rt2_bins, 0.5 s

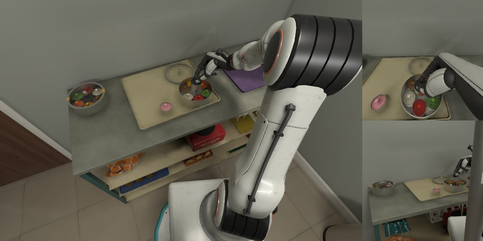R 664 18 135, -3 57 -82, 100 4 -1, 0, tips 22 52 177, 23 81 179, 10 64 89, -14 61 80, -31 59 72. Camera 13 150 716, 56 -4 -82, -8 -100 0

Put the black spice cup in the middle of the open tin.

0 129 128 111 128 128 128 255 128 128 128 128 128 128 128 128 128 128 128 128 128 128 128
